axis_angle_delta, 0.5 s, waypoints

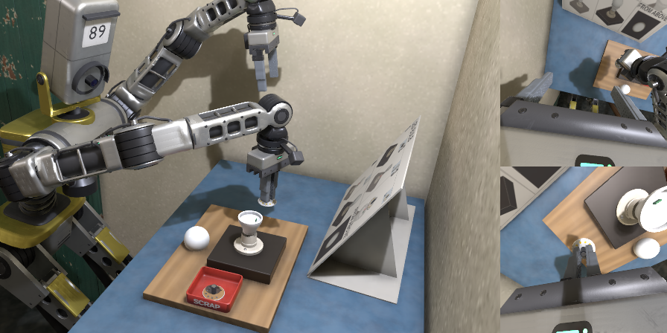R 557 -33 118, 0 0 -100, -45 -89 0, 10. L 503 129 343, 17 0 -98, -1 -100 -1, 110. Base. Camera 737 -982 688, -21 86 -46, 96 26 5

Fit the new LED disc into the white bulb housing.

right position: -0.2 -2.6 4.6; rotation: 0.00 0.00 -1.00 25.2; gripper: 0.0
left position: 0.0 0.0 0.0
base: 0.0 0.0 0.0
